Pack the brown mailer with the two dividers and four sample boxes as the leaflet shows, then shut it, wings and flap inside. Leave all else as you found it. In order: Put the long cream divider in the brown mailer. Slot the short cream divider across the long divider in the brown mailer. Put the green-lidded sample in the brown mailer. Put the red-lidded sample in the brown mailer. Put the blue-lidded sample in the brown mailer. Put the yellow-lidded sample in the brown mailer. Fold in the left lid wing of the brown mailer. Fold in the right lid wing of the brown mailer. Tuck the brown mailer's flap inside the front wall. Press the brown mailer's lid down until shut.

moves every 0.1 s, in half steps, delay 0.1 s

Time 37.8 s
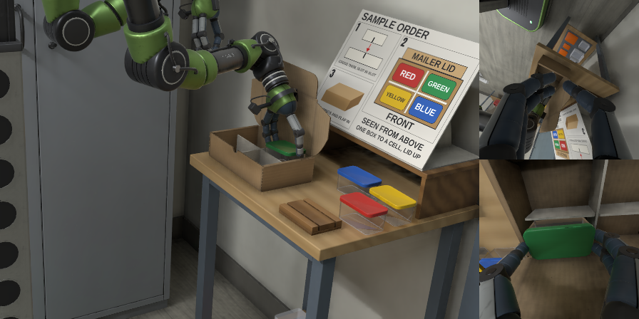C522 R540657661519598502447508584097t500444646i512558647m488558647e465597608 L490617725519591463560519578010t500514645i512487646m488487646e403600689

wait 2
Rt500508501i500492501m500492501
Rt500502500i500498500m500498500
Rt500499500i500501500m500501500
Rt500498500i500503500m500503500
Rt500497500i500504500m500504500
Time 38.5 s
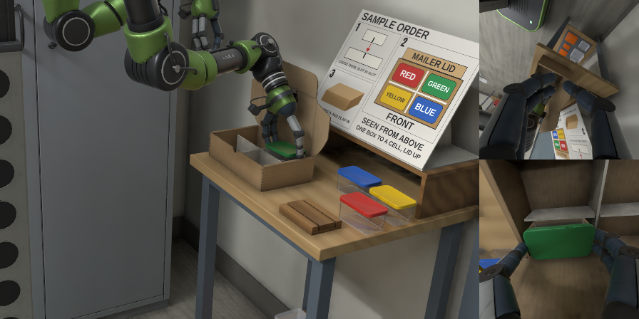C522 R540658661519598502447508584100t500442645i512559646m488559646e465597608 L490617725519591463560519578010t500514645i512487646m488487646e403600689

Rt500496500i500504500m500504500
Rt500496500i500501500m500501500
Rt500497500
R500494498
R500478498502500500500
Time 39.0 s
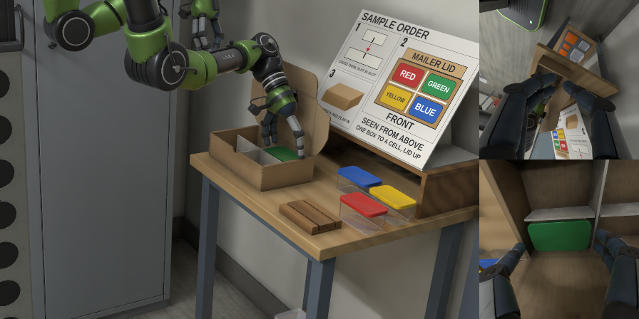C522 R540658661519598502447508584107t500438645i512562647m488562647e465597608 L490617725519591463560519578010t500514645i512487646m488487646e403600689

R500460494506500499500
R508442473516500496500
R519436446522500497500
R533452411
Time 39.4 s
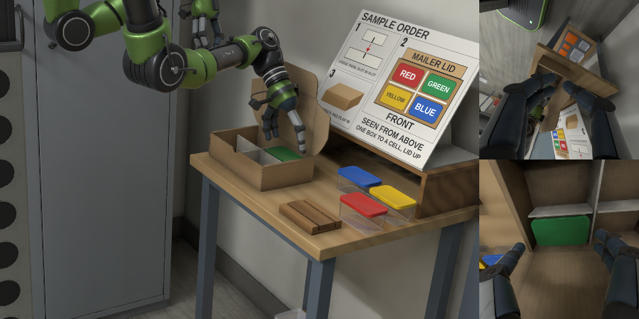C522 R540653660520598505447506585107t500437645i512562647m488562647e464598606 L490618725519591463560519578010t500514645i512487646m488487646e403600689

R543472386508498500500
R552490371500498502500
R557496368499498502500 L500500498
R565498372497500503500
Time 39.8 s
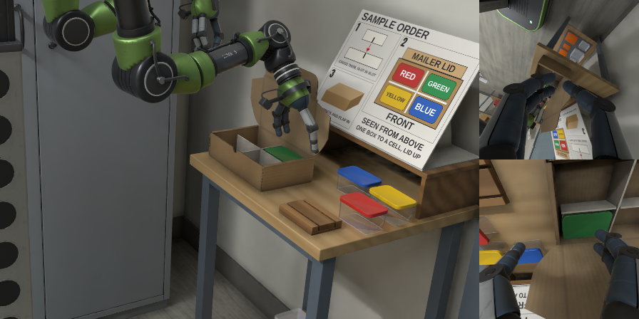C522 R547647644520597512446500584107t500437645i512562647m488562647e460600597 L490617725519591463560519578010t500514645i512487646m488487646e403600689

R572500377497500503500
R582500382497500503500
R589500387497500503500
R593500388497500503500
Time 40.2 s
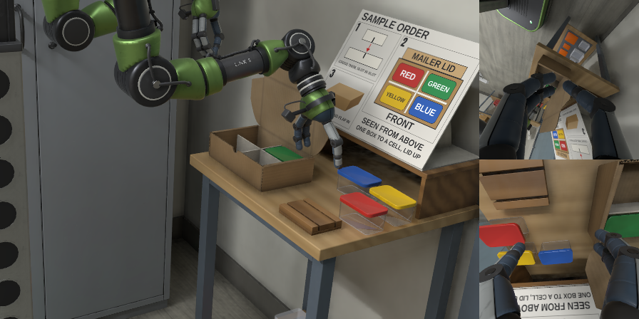C522 R558647624517598512446500584107t500437645i512562647m488562647e462600593 L490618725519591463560519578010t500514645i512487646m488487646e403600689

R592500392497500503500
R585500402
R569500421498500500500
R543498450
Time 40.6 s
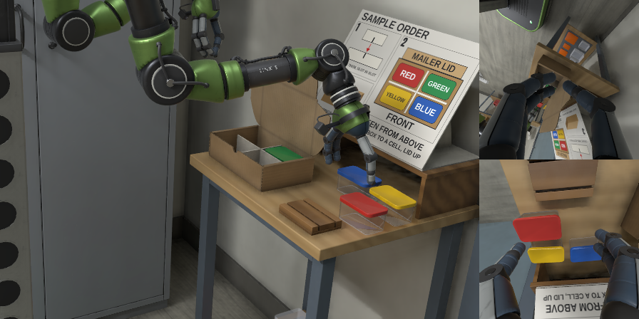C522 R573647606515598510446499584107t500437645i512562647m488562647e472598592 L490618725519591463560519578010t500514645i512487646m488487646e403600689

R520498474
hold
hold
hold
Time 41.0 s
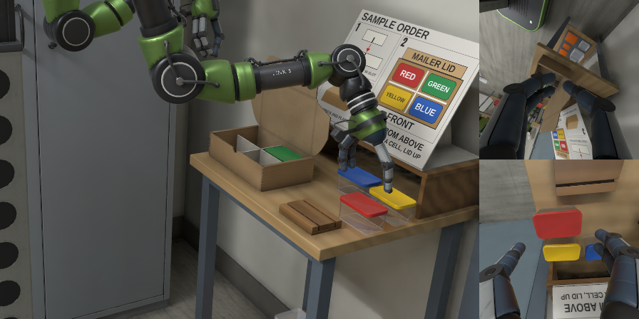C522 R579647600515598510446500584107t500437645i512562647m488562647e476597591 L490618725519591463560519578010t500514645i512487646m488487646e403600689

hold
hold
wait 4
R498514500t500498500i500502500m500502500
R498532500498500500500
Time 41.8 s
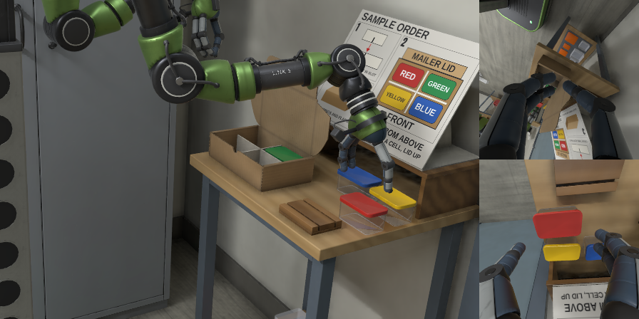C522 R579647600515598510446500584108t500437645i512562647m488562647e476597591 L490618725519591463560519578010t500514645i512487646m488487646e403600689

R498552499
R498560499
R498558499
R498548500
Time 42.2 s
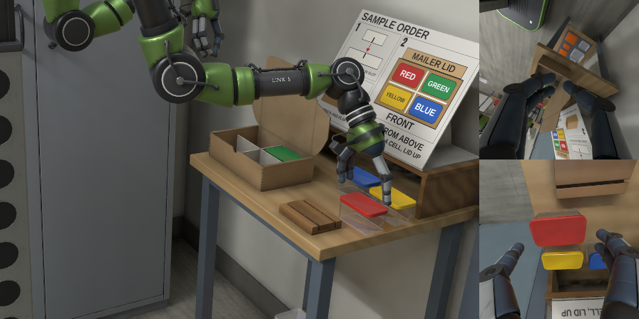C522 R579656600514599509446500584111t500435645i512564647m488564647e476597591 L490618725519591463560519578010t500514645i512487646m488487646e403600689

R498536500
R498528500
R498516499
hold
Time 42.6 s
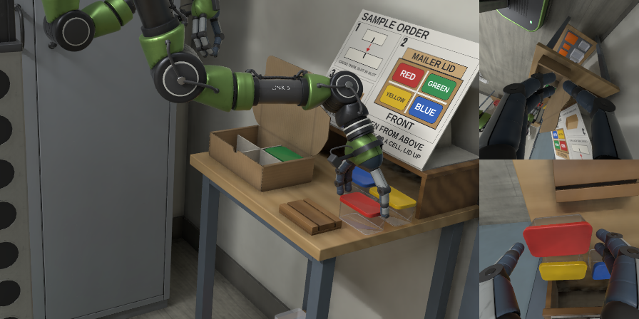C522 R579662600514599509446500584111t500435645i512564647m488564647e477597592 L490618725519591463560519578010t500514645i512487646m488487646e403600689

hold
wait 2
Rt500509500i500491500m500491500
Rt500512500i500488500m500488500
Rt500512500i500488500m500488500
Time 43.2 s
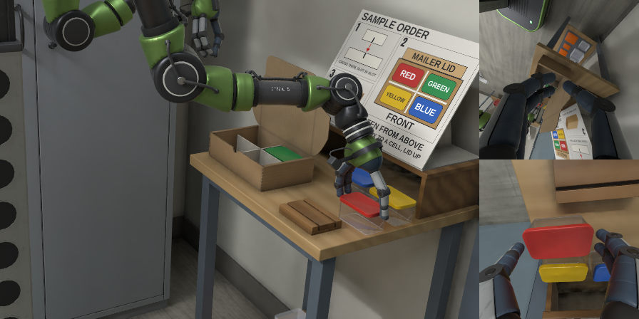C522 R579663600515599509446501584108t500437645i512562647m488562647e477597592 L490618725519591463560519578010t500514645i512487646m488487646e403600689

Rt500501500i500500501m500500501
Rt500506501i500497501m500497501
R498498500t500510502i500493501m500493501
Rt500511502i500491501m500491501
Rt500512501i500489501m500489501
R498490500
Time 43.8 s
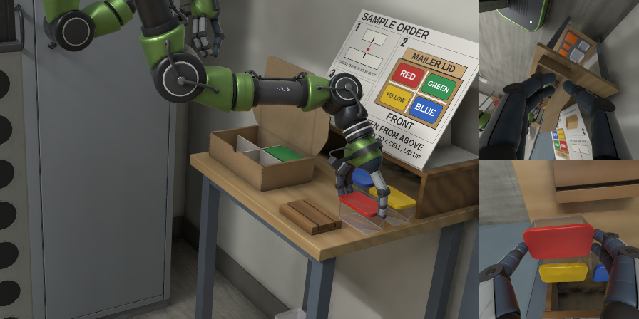C522 R579663600515599509446500584097t500443646i512557647m488557647e477597592 L490618725519591463560519578010t500514645i512487646m488487646e403600689

R498474500
R498444499
R498410499
R485394514
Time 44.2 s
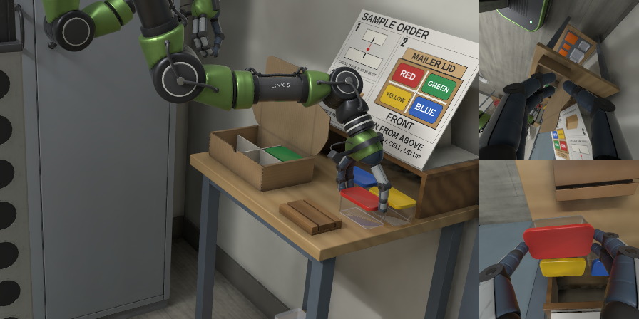C522 R579658600515599509446501584097t500443646i512557647m488557647e477597591 L490618725519591463560519578010t500514645i512487646m488487646e403600689

R462404538
R437434568
R417464589
R406484602
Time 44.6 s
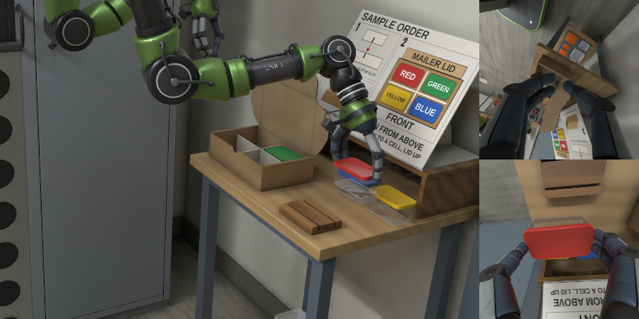C522 R573644606515598509446501584097t500443646i512557647m488557647e473598592 L490618725519591463560519578010t500514645i512487646m488487646e403600689

R401494608
R402498610
R407500612
R414502617502502501500
